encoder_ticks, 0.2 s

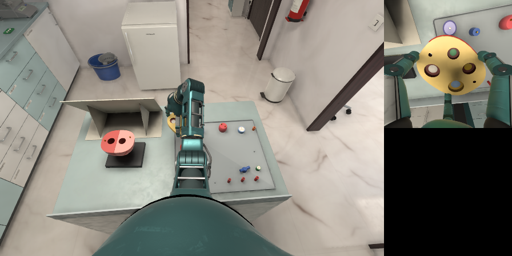R joints 6 39 71 32 -86 129, 622 3 1053, 0 0 -100, -64 -77 0, 128, tips 0 -71 154, 63 36 153, -63 36 153. Torso joints 837. Base. Head -5 54. Camera 103 -6 1722, 58 -5 -81, -9 -100 0
2115,2489,2859,2416,1071,3510,128,0,-71,154,63,36,153,-63,36,153,837,0,0,2048,1992,2668

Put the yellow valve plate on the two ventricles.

2042,2515,2831,2436,1049,3473,113,0,-46,155,21,13,151,-21,14,151,837,0,0,2048,1994,2668
